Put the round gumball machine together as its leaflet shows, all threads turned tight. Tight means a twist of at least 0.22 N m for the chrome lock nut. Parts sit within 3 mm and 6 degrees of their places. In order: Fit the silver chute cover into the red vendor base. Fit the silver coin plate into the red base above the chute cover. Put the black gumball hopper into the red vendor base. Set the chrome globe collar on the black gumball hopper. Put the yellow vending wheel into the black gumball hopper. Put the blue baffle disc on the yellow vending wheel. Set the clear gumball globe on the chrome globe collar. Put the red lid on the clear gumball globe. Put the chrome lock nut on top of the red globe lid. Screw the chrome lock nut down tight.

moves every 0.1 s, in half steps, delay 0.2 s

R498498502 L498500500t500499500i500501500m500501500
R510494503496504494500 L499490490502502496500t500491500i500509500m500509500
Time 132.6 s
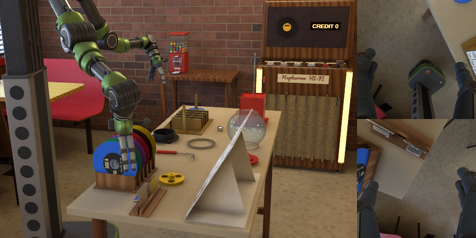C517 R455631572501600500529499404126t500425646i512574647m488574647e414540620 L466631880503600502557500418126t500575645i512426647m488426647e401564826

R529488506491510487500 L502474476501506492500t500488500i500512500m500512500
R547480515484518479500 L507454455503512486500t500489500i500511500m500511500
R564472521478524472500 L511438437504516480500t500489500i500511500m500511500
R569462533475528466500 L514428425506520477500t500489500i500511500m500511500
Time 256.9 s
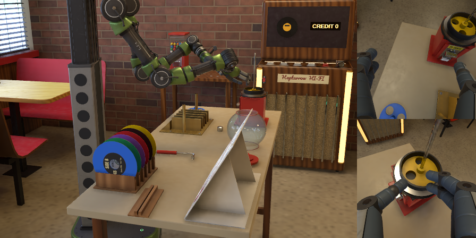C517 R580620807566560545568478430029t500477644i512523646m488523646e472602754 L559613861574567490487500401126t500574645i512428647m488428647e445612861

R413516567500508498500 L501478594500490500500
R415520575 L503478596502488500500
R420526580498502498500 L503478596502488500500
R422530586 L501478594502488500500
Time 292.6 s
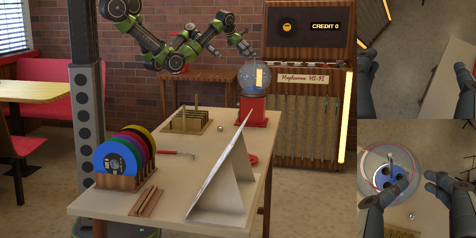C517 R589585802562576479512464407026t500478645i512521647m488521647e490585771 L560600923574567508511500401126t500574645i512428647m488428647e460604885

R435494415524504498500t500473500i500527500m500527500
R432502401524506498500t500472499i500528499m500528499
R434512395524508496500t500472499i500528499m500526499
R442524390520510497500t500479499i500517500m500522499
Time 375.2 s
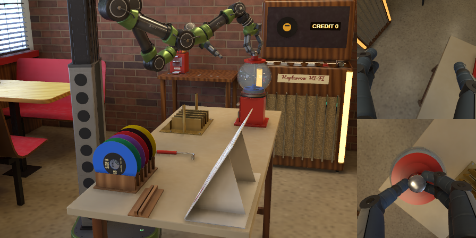C517 R598581813516594470412500452019t500481644i512517646m488518646e502560784 L560600923574567508511500401126t500574645i512428647m488428647e460604885

R492498497500416500500t500498500i500502500m500502500
R490498495500384500500t500497500i500503500m500503500
R491498491500366500500
R493498490502358500500
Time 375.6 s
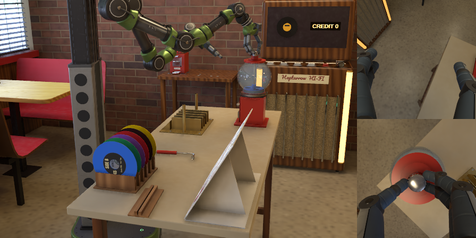C517 R598580813521594473422500438024t500479645i512519646m488519646e501563782 L560600923574567508511500401126t500574645i512428647m488428647e460604885

R495498490502356500500
R497498490502356500500
R497498492504356500500
R497496492504364502500i500502500m500501500
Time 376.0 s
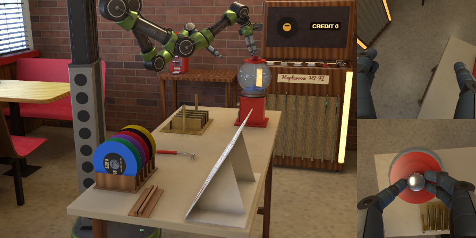C517 R597580813533594492482498402028t500477645i512521646m488521646e503567773 L560600923574567508511500401126t500574645i512428647m488428647e460604885

R497496492504374502500t500499500m500502500
R497496492504398502500i500502500
R494496494502432502500i500502500
hold
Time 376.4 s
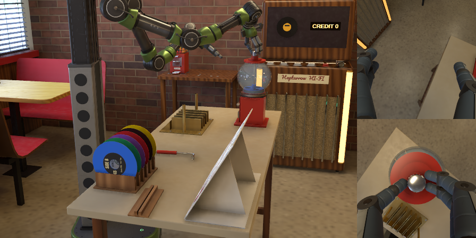C517 R598581812529594517553499415029t500477645i512522646m488522646e511555767 L560600923574567508511500401126t500574645i512428647m488428647e460604885

Rt500499500
hold
hold
hold
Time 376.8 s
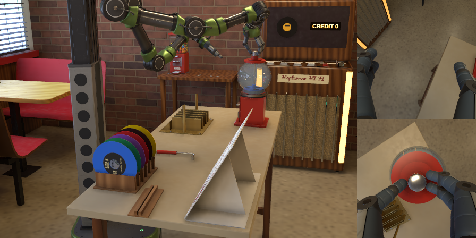C517 R597581812522594525575500434031t500476645i512524646m488523646e515544766 L560600923574567508511500401126t500574645i512428647m488428647e460604885

R498498498t500507500i500493500m500494500
R498498498502502500500t500502500i500499500m500499500
Rt500509497i500493498m500493498
R496498498500508500500t500499500i500495500m500496500
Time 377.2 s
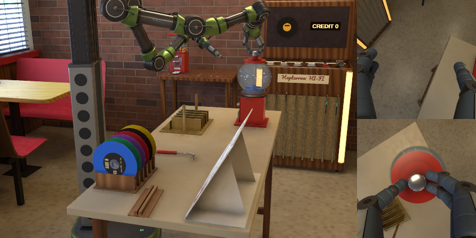C517 R597580812522594525575500434027t500478645i512521646m488521646e515543767 L560600923574567508511500401126t500574645i512428647m488428647e460604885

R496498498500534498500i500496501m500497501
R494498500500566498500t500501500i500499500m500501500
R492498503500598500500t500512496i500494497m500494498
R492498505500620500500t500522491i500488494m500487494
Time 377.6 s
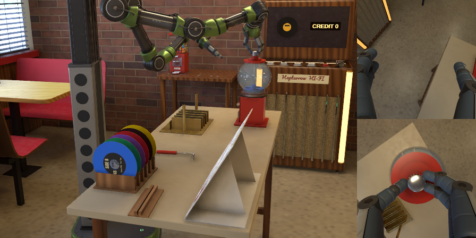C517 R598580812525594523569500428024t500478645i512518647m488518646e514545766 L560600923574567508511500401126t500574645i512428647m488428647e460604885

R492498505502634500500i500488495m500486495
R494496504502640498500t500520491i500487495m500485494
R496496504502642498500t500520491i500486495m500484494
R498496504502644496500
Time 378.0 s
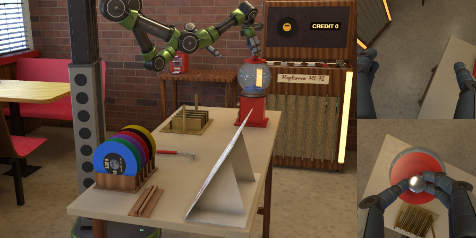C517 R598581813533594503514499401020t500481644i512517645m488518645e507562769 L560600923574567508511500401126t500574645i512428647m488428647e460604885

R498494504502644496500
R500494502502644496500
R500494502500620496500
R498494500500580496500
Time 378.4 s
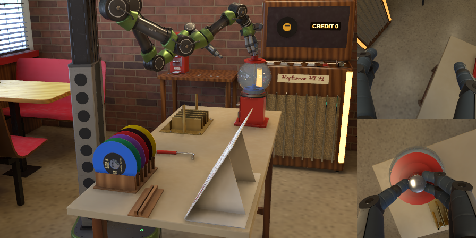C517 R598581813526594480442499419019t500481644i512517645m488518645e502566777 L560600923574567508511500401126t500574645i512428647m488428647e460604885

hold
R496494498
hold
hold
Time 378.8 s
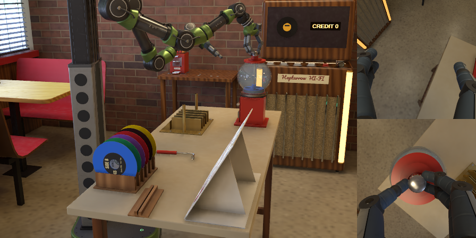C517 R598581813516594471413500451019t500481644i512517645m488518645e502561784 L560600923574567508511500401126t500574645i512428647m488428647e460604885

hold
Rt500510496i500493497m500492497
R494494498500492498500t500499500i500499500m500499500
R492496499500458498500t500499500i500501500m500501500
R492496497500418500500t500498500i500502500m500503500
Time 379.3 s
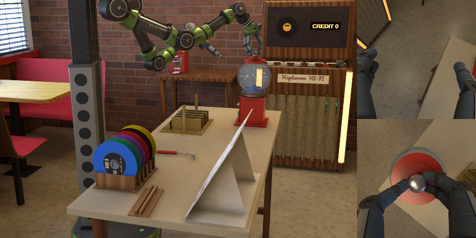C517 R598581813516594470412499452020t500481644i512517646m488518645e502560784 L560600923574567508511500401126t500574645i512428647m488428647e460604885

R492498495500384500500m500502500
R491498491500366500500
R493498490502358500500
R495498490502356500500
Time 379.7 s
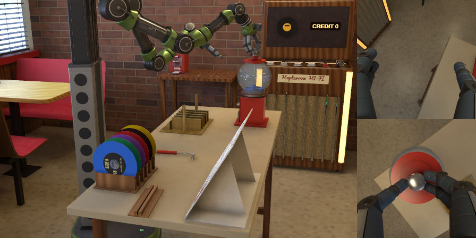C517 R597580813524594476432499426025t500478644i512520646m488520646e501565780 L560600923574567508511500401126t500574645i512428647m488428647e460604885

R497498490504356500500
R497498490504356500500
R497496492504364500500
R499496492502374502500
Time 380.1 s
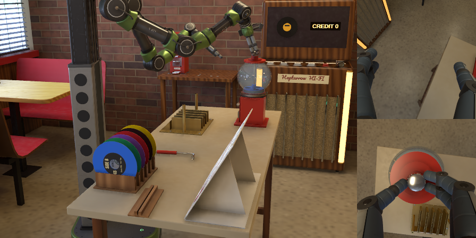C517 R597581813534594499501498400026t500478644i512520646m488520646e504566771 L560600923574567508511500401126t500574645i512428647m488428647e460604885

R498496494502398502500
R494494494502434502500
R492496495
R494496494502486500500
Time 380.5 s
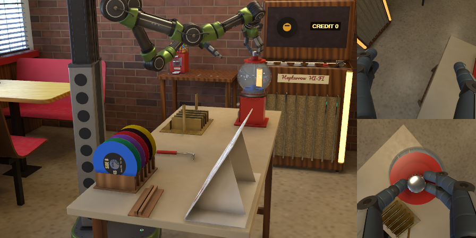C517 R598581812527594521564499423026t500477644i512520646m488520646e513550767 L560600923574567508511500401126t500574645i512428647m488428647e460604885

Rt500501500
hold
hold
R496498498t500501500
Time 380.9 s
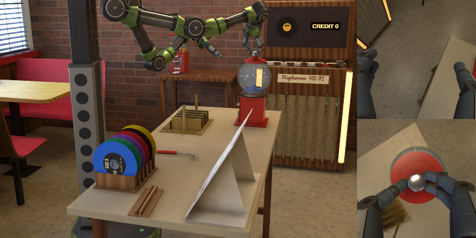C517 R597581812523594526575500434025t500478644i512520646m488520646e515544766 L560600923574567508511500401126t500574645i512428647m488428647e460604885

Rt500497501i500502501m500497501
R494498498500502500500
Rt500497501
Rm500495500
R496498498500516500500i500499500m500499500
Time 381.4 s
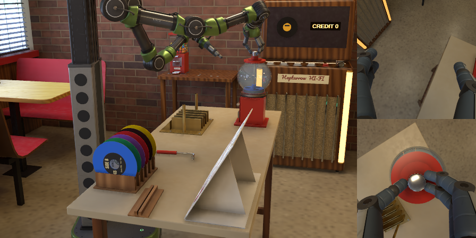C517 R597580812523594526575500434027t500476645i512521646m488519646e515544766 L560600923574567508511500401126t500574645i512428647m488428647e460604885

R496498500500548500500t500508498i500493498m500494498
R494498502500580500500t500517494i500486496m500487495
R492498505500608500500t500523490i500482493m500482492
R492496505502626500500t500516494i500488496m500486495
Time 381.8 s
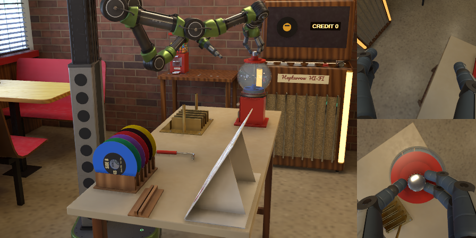C517 R598580812524594523570500428026t500476645i512520646m488517647e514547766 L560600923574567508511500401126t500574645i512428647m488428647e460604885

R492496505504604498500t500514495i500489496
R494496502504568498500t500515495m500486495
Rt500517494i500486495m500484494
Rt500519492i500484494m500482493
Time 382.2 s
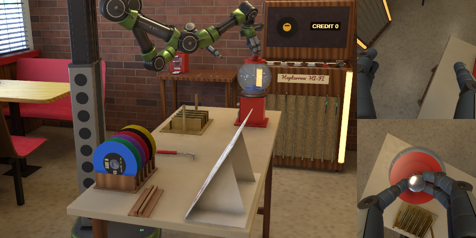C517 R597581813533594505518499402020t500480644i512517646m488516646e506563769 L560600923574567508511500401126t500574645i512428647m488428647e460604885

Rt500520492
hold
R494496500500502500500i500484494
R496496500500534500500
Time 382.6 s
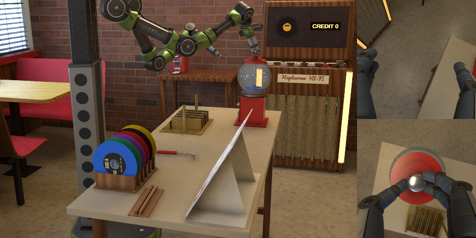C517 R597581813534594501504500400019t500480644i512517646m488515646e504566770 L560600923574567508511500401126t500574645i512428647m488428647e460604885

R496496502500578500500
R498496504500616500500
R500496506500636498500
R500496506502610498500
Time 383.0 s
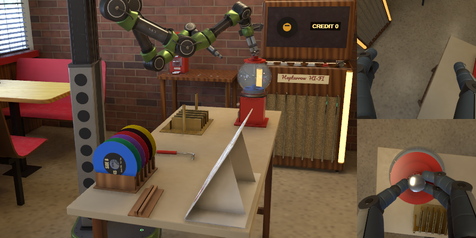C517 R597581813533594493482499402019t500480644i512517646m488515646e503567772 L560600923574567508511500401126t500574645i512428647m488428647e460604885

R498494504502570496500
hold
hold
hold
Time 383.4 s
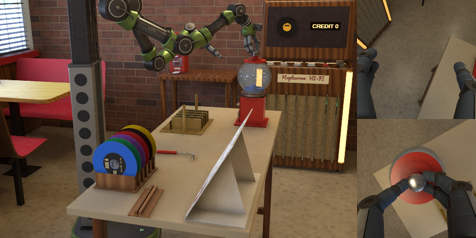C517 R598581813525594477434500425019t500480644i512517646m488516646e501566779 L560600923574567508511500401126t500574645i512428647m488428647e460604885

hold
R498496500500536500500
R500496500500566500500
R500496500500566498500
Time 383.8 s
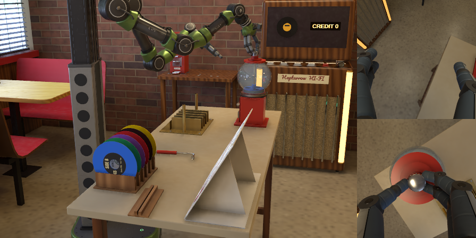C517 R598581813525594477431500427019t500480644i512517646m488516646e501566780 L560600923574567508511500401126t500574645i512428647m488428647e460604885

hold
R498496498500520498500i500483493m500481492
hold
hold
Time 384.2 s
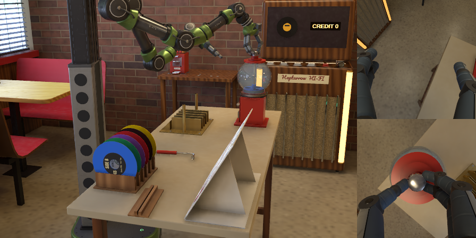C517 R598581813517594470413500450019t500480644i512517646m488516647e501561784 L560600923574567508511500401126t500574645i512428647m488428647e460604885

hold
Rt500515494i500487495m500485494
R496496498500496500500t500505498i500496498m500495498
R496496498500470500500t500499500i500501500m500501500
R494496496500440500500t500498500i500502500m500502500
R492498495500416498500t500497500i500503500m500503500
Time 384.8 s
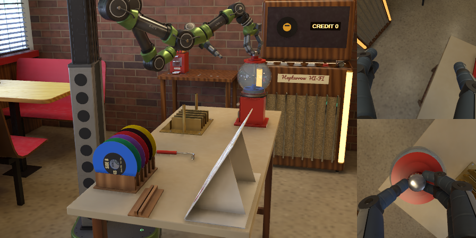C517 R598581813516594470413500451020t500480644i512518646m488517647e502560784 L560600923574567508511500401126t500574645i512428647m488428647e460604885

R491498493502404498500t500496500i500503500m500504500
R493498492502398500500t500494501i500505500m500508500
R495498492502402500500t500496501m500506500
R496498494502426500500t500498501
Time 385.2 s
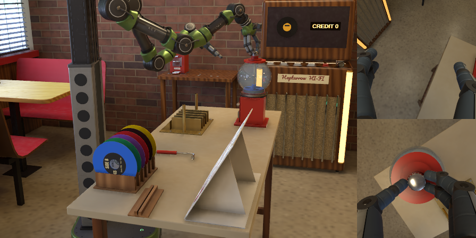C517 R597580813526594477436499423027t500477644i512521646m488520647e501566780 L560600923574567508511500401126t500574645i512428647m488428647e460604885

hold
Ri500501500
hold
hold
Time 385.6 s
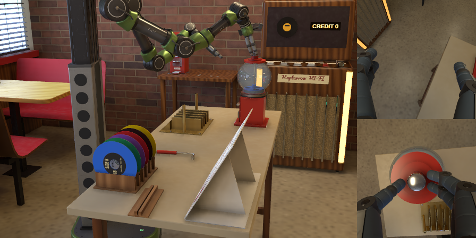C517 R597580813533594491474500403036t500473645i512525646m488526647e502568774 L560600923574567508511500401126t500574645i512428647m488428647e460604885

R498498498
Rt500503500i500496500m500495500
Rt500511500i500488500m500488500
Rt500511500m500488500
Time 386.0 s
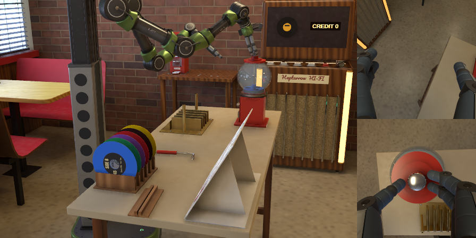C517 R597580813533594492477500403036t500473645i512526646m488526647e502568773 L560600923574567508511500401126t500574645i512428647m488428647e460604885

R498498498500502500500t500510500i500495500m500494500
Rt500504498i500496498m500496498
Rt500514494i500488495m500488495
R498500496500502500500t500523488i500480491m500480491
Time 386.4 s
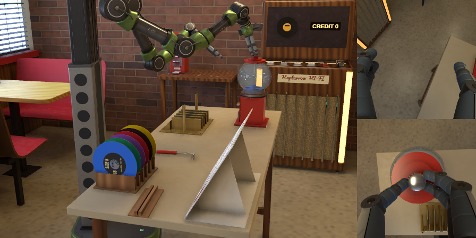C517 R597580813533594492476500403022t500480646i512520648m488518648e502568774 L560600923574567508511500401126t500574645i512428647m488428647e460604885

Rt500526487i500478491m500478491
R496498498500506500500i500478491
R498496498500528500500m500478491
R498496498500546500500
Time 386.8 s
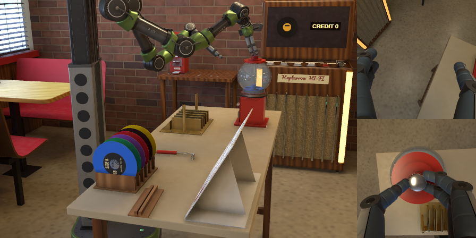C517 R597581813533594492476500403019t500482644i512518646m488517646e502567774 L560600923574567508511500401126t500574645i512428647m488428647e460604885

R498496500500546498500
hold
hold
R496496498
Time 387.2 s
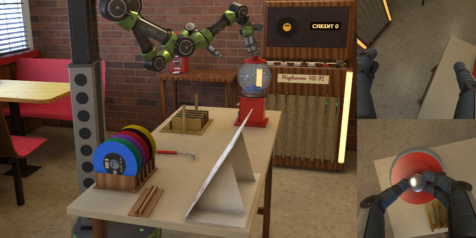C517 R598581813530594485458499409019t500482644i512517646m488518647e502567776 L560600923574567508511500401126t500574645i512428647m488428647e460604885

hold
hold
R496496498502528500500
R498496500502552500500
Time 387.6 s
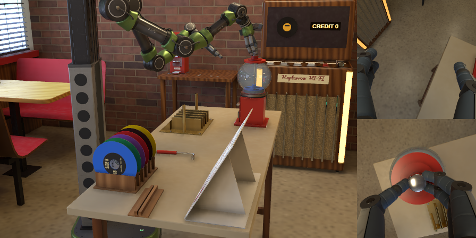C517 R598581813530594484455499411019t500482644i512517646m488518647e501567777 L560600923574567508511500401126t500574645i512428647m488428647e460604885

R498496500502552498500
hold
hold
hold
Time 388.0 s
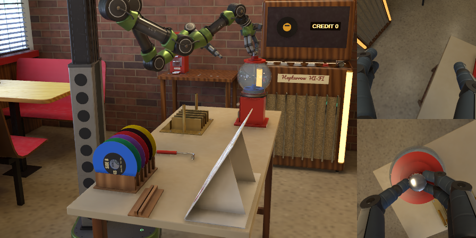C517 R598581813526594478438499422018t500482644i512518647m488516646e501566779 L560600923574567508511500401126t500574645i512428647m488428647e460604885

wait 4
R496494496
R496492496
hold
hold
R498492496500524500500
R498492498500542498500
